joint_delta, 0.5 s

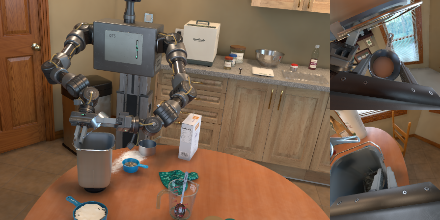R joints 69 2 -77 67 -37 -57 -74, 738 31 205, 78 10 -62, 13 -99 0, 12. L joints 60 23 -47 47 -39 43 4, 752 125 311, 37 -92 9, 76 36 55, 73. Torso joints 781. Camera 1870 606 868, -91 -18 -38, -23 97 8

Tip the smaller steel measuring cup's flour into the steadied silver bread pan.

R501500498500500501498488 L535545470647464276513491
